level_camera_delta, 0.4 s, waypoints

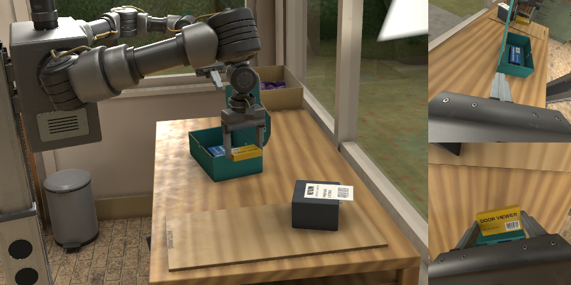R 51 574 1355, 0 100 -1, -92 -1 -39, 84. L -12 515 1801, 28 57 -77, -94 0 -34, 0. Base. Camera 697, -2 37 93, 100 6 0

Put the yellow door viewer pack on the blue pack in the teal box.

R453501652500505500498 L500500500500500500501 B500500500
